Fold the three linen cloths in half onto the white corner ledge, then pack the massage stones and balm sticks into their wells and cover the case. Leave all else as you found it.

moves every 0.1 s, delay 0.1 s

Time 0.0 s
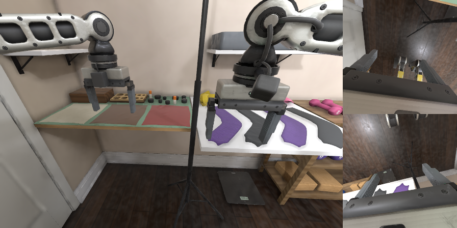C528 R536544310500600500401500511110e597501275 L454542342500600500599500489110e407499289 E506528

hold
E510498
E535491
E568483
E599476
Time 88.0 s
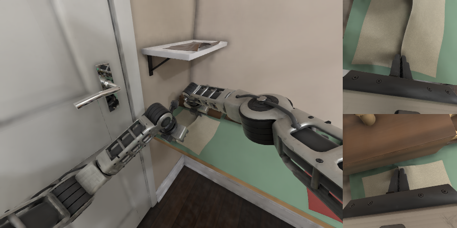C534 R538596395533582547582500442002e547536305 L508597352532583545582500442004e440581286 E500534

hold
hold
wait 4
R501499499500500501500 L500500499499500502500
R502493498501500503500 L501494499500499503500
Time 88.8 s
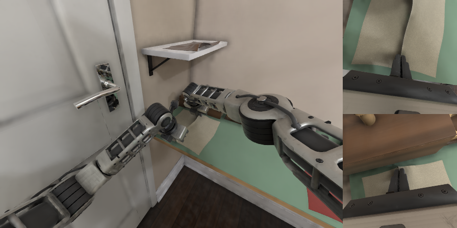C534 R538596395533582547582500442002e548536305 L507596352531584545582500442002e440581286 E500534

R503485497503501504500 L503485498502499504500
R504479496503501505500 L504478496503500505500
R506478495503500505500 L506477495503500506500
R509479494504500506500 L509479494503500506500
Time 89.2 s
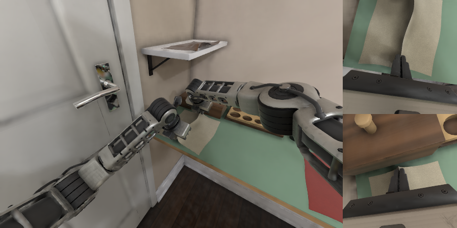C534 R539590393529582550581507442002e560527305 L509590351526584548582507443002e443577289 E500534

R511481492504500506500 L511481493504500506500
R513483491504500506500 L512483492505500506500
R514485490504500506500 L515485491505500507500
R515486490504500506500 L516486490504501506500
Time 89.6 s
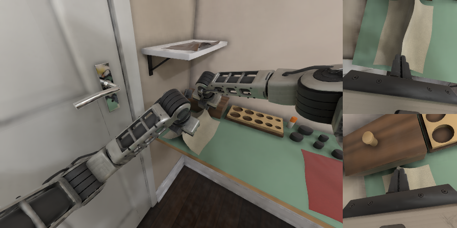C534 R545581389521580556580519443002e575519301 L515581347517583554580520444002e449572292 E500534

R515486490503500505500 L516486490503500505500
R515485490502500503500 L515486490502500503500
R514484491501500502500 L514484491
R514482492 L513483492500500501500
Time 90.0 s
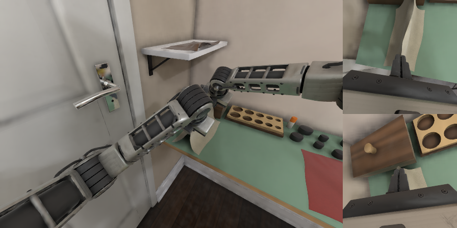C534 R551575385516579559579526444002e585515296 L521575343513582556579526444002e456568294 E500534

R513482492 L513481493
R512481493 L513480493e511482506
R512480494 L512480494e506477509
R511480495 L511480495e505477509
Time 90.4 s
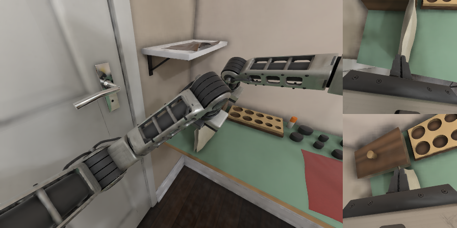C534 R556567382516579559579526444002e591511292 L526567340512582556579526445002e461561296 E500534

R508484496 L509483496e504481507
R506488497 L506488497e503487504
R503494499 L503494499e501493502
R501499500
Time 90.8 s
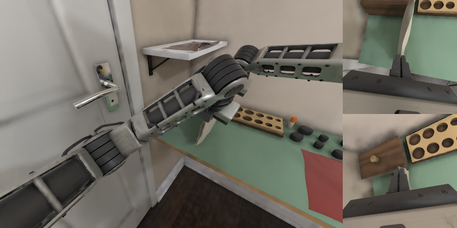C534 R560560380516579559579526444002e593509290 L530560338513582556579526444002e463554299 E500534

hold
hold
R500500500
hold
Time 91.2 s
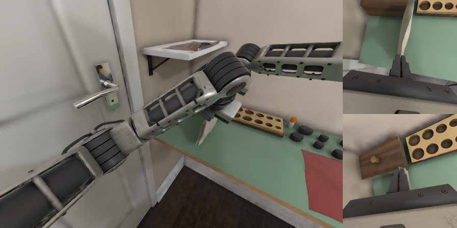C534 R560560381516579559579526444002e593509290 L530560338513582556579526444002e463554299 E500534

hold
hold
hold
hold
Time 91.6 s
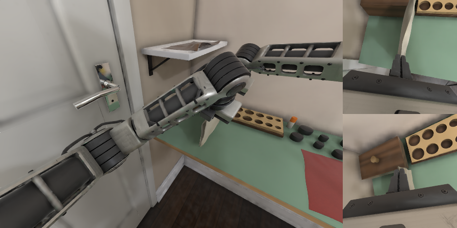C534 R560560381516579559579526444002e593509290 L530560338513582556579526444002e463554299 E500534

hold
hold
B500500496
B500500483
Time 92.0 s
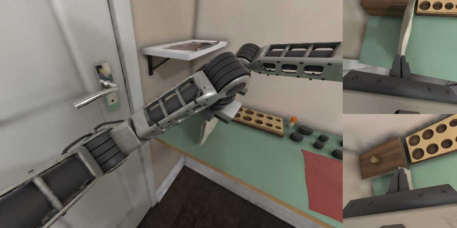C534 R560560381516579559579526444002e594509290 L530560338513582556579526444002e463554299 E500534

B500500465
R502500499 L501500499 B500500450
R502500499 L502500499 B500500443
B500500443
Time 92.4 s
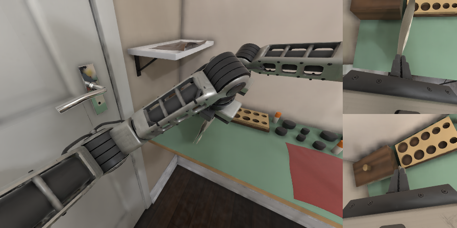C534 R560560380516579559579526444002e595509288 L530560338513582556579526444002e465554299 E500534

R500500500 B500500451
B500500466
R499500501 L499500500 B500500485
R498500501 L498500501
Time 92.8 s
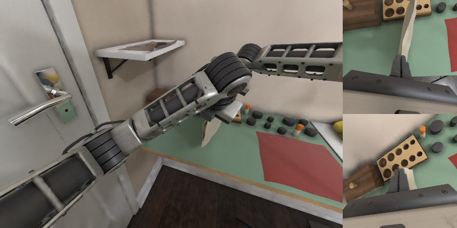C534 R560560380516579559579526444002e594509290 L530560338512582556579526445002e463554299 E500534

hold
hold
hold
R500500500
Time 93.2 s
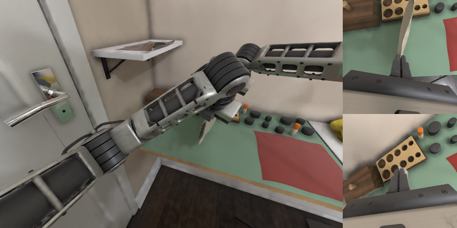C534 R560560381516579559579526444002e593509290 L530560339513582556579526444002e463554299 E500534

hold
R500499500 L500499500
R500495500e500495500 L500495500e500495500
R500489500e500489500 L500489500e500489500
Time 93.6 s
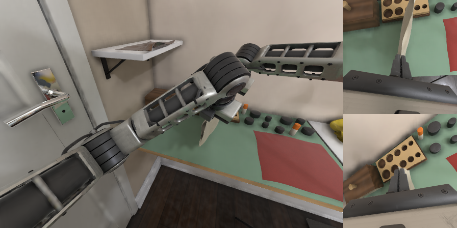C534 R560560380516579559579526444002e593508290 L530560339513582556579526444002e463553299 E500534

R500484500e500484500 L500484500e500484500
R500481500e500481500 L500481500e500481500
R500476500e500478500 L500476500e501477500
R500473500e500477500 L500473500e501475501
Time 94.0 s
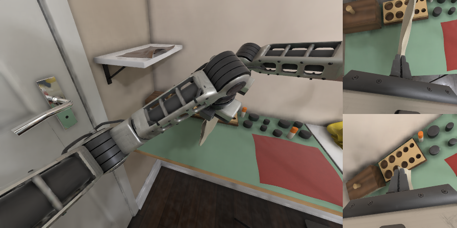C534 R560559381516579559579526444002e593508290 L530560339513582556579526444002e463552299 E500534

R500476500e500478500 L500476500e500477500
R500478500e500478500 L500479500e500478500
R500479500e500478500 L500479500e500479500
R500479500e500478500 L500479500e500479500
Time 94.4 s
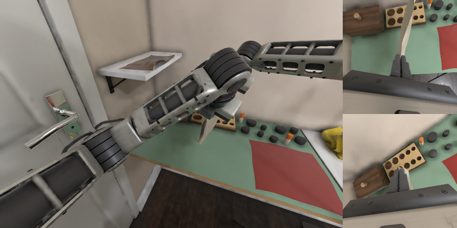C534 R560558381516579559579526444002e593507290 L530559339513582556579526444002e463552299 E500534

R500479500e500478500 L500479500e500479500
R500479500e500478500 L500479500e500478500
R500478500e500478500 L500478500e500478500
R500477500e500478500 L500477500e500477500
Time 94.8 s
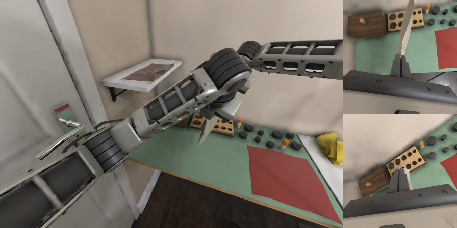C534 R560558381516579559579526444002e593509290 L530559339513582556579526444002e463553299 E500534

R500478500e500478500 L500477500e500478500
R500479500e500479500 L500479500e500479500
R500479500e500479500 L500479500e500479500
R500479500e500479500 L500479500e500479500
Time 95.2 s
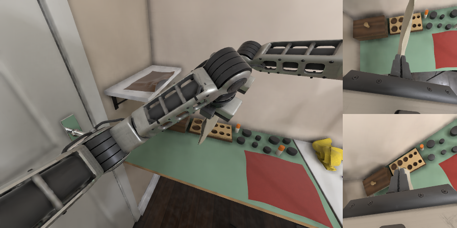C534 R560558381516579559579526444002e593509290 L530558339513582556579526444002e463553299 E500534

R500480500e500479500 L500480500e500479500
R500479500e500479500 L500480500e500479500
R500479500e500479500 L500480500e500479500
R500482500e500480500 L500482500e499481500
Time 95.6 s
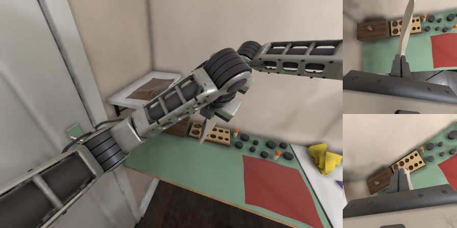C534 R560558381516579559579526444002e593507290 L530559339513582556579526444002e463552299 E500534

R500487500e500483500 L500487500e498484499
R500492500e500489500 L500492500e499490499
hold
hold
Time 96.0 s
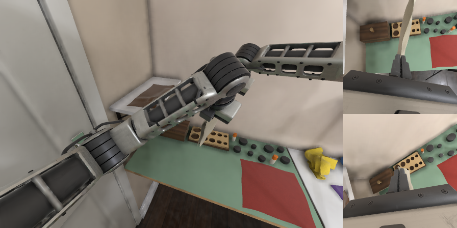C534 R560560381516579559579526444002e593509290 L530560339513582556579526444002e463554299 E500534

R500500500
hold
hold
R497496504501500502500 L497496503502500502500
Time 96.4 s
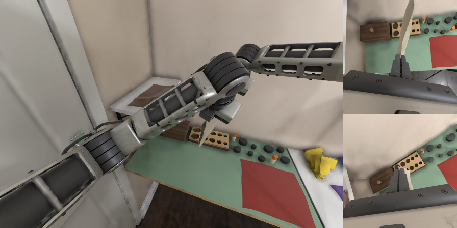C534 R560560380516579559579526444002e593509290 L530560339513582556579526444002e463554299 E500534

R494492508503500504500 L493492507503500504500e494486506
R489488511505500507500 L489488512505501506500e489479509
R487485515507501509500 L486485515506501508500e488475509
R485484517507501509500 L485484517507501509500e488474508
